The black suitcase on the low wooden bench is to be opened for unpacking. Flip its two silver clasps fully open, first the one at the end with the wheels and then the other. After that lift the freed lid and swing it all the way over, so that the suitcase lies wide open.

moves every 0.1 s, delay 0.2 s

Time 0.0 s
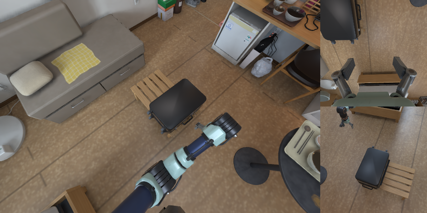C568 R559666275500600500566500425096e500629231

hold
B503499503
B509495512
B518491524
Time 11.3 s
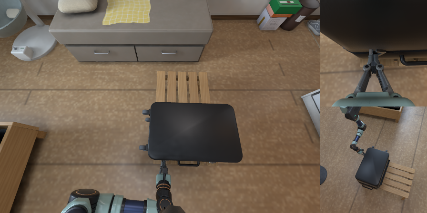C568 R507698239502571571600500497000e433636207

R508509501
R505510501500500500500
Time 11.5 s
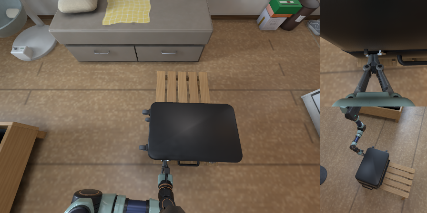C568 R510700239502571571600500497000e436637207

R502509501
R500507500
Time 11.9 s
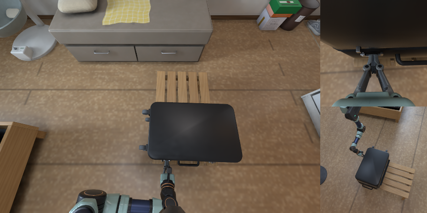C568 R511703239502571571600500497000e438638206

hold
hold
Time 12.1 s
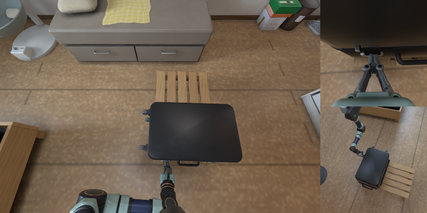C568 R511704239502570571600500497000e439638207

R500495496
R501488489
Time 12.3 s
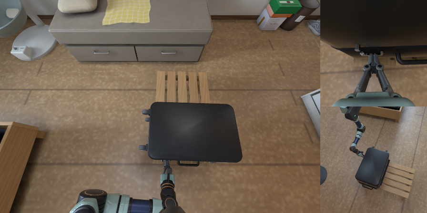C569 R511704239502570571600500497000e439638207

R505481483
R512478480
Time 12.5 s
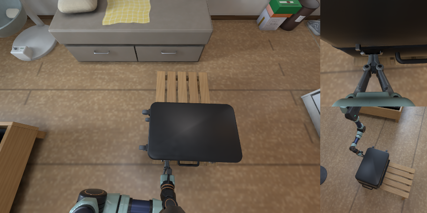C568 R512701236502571571600500497000e438638208

R524479482
R535481485
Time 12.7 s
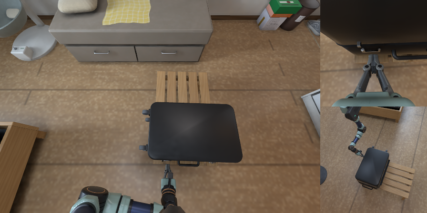C568 R514697232503571571600500497000e440638209

R543486490
R547492494
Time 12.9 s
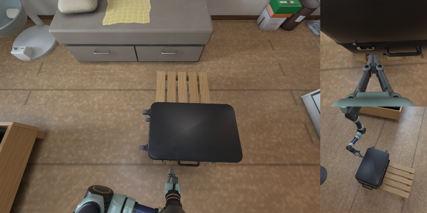C568 R521692229502571571600500497000e447640208

R549495498
R549495500
